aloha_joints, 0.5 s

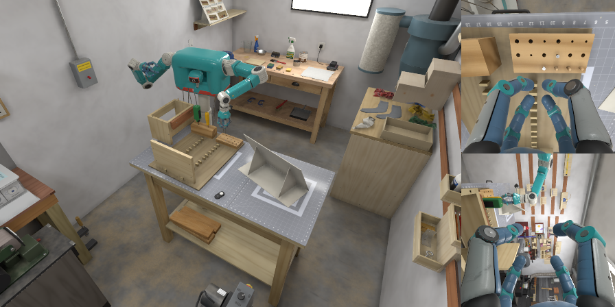R joints 11 44 24 133 126 -69 16, 304 -227 1383, 15 99 -1, 72 -10 69, 55, tips 0 -35 123, 34 0 123, 0 34 123, -34 0 123. L joints 79 81 -91 110 95 -69 -11, 419 375 1120, 0 0 -100, -58 81 0, 19, tips 0 16 123, 17 0 123, 0 -16 123, -16 0 123. Torso joints 650. Base. Camera 1813 994 2123, -72 -29 -63, -38 93 0
[1.381, 1.408, -1.583, 1.912, 1.652, -1.213, -0.188, 0.15, 0.000, 0.016, 0.123, 0.017, 0.000, 0.123, 0.000, -0.016, 0.123, -0.016, 0.000, 0.123, 0.192, 0.763, 0.412, 2.324, 2.200, -1.206, 0.282, 0.44, 0.000, -0.035, 0.123, 0.034, 0.000, 0.123, 0.000, 0.034, 0.123, -0.034, 0.000, 0.123, 0.650, 0.000, 0.000, 0.000]

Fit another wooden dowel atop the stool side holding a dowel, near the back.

[1.258, 1.374, -1.606, 1.758, 1.613, -1.104, -0.324, 0.15, 0.000, 0.017, 0.123, 0.016, 0.000, 0.123, 0.000, -0.016, 0.123, -0.016, 0.000, 0.123, 0.191, 0.763, 0.412, 2.324, 2.200, -1.206, 0.281, 0.44, 0.000, -0.035, 0.123, 0.034, 0.000, 0.123, 0.000, 0.034, 0.123, -0.034, 0.000, 0.123, 0.650, 0.000, 0.000, 0.000]
